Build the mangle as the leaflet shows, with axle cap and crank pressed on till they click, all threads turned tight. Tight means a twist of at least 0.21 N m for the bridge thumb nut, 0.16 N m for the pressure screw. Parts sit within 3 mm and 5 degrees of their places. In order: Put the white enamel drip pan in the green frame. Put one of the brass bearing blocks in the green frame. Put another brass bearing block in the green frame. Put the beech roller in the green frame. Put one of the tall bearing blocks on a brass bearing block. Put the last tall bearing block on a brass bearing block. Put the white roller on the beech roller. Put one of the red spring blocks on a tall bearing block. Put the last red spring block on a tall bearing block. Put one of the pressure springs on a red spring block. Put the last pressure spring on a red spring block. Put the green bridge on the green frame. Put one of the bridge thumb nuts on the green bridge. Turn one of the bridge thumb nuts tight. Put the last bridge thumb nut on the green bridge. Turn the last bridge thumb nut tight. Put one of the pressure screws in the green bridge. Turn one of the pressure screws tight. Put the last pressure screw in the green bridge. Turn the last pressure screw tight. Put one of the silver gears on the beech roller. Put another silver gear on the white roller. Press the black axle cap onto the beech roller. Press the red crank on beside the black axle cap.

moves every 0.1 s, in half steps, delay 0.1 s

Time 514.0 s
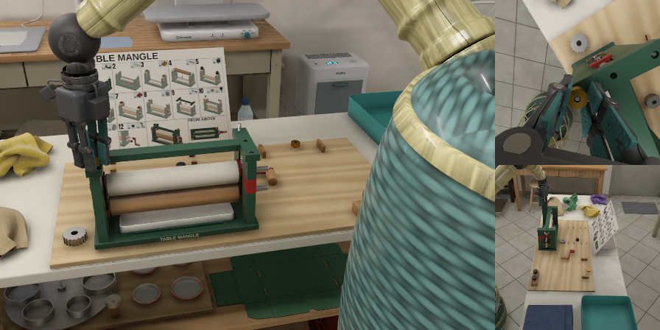C529 R427618468499600499563501578022e527494473

R502500502502610498500e469464427
R502500502502610498500
R502500502502610498500e466472421
R500500502504610498500
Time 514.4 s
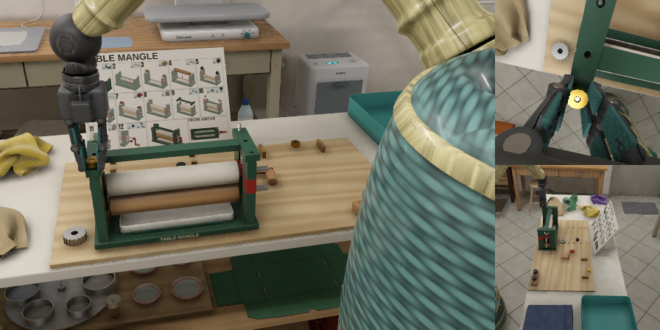C529 R427618468499600499600501506022e521486458

R500500502503612496500e464482416
R500498502502610498500
R502498504502610498500
R502498504502610498500
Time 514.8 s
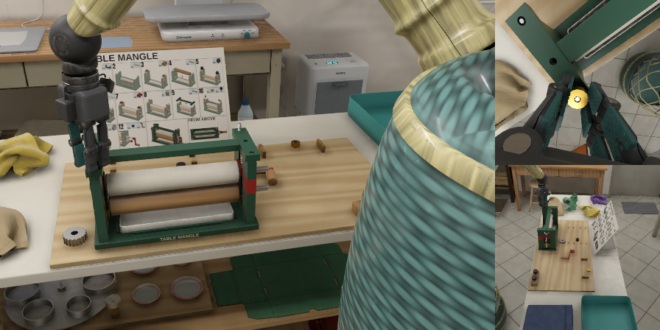C529 R427619468499600499571500430022e514482442

R500498504502610498500e462500416
R500498504502610498500
R500498504502596498511e465508424
R500498504504556498500
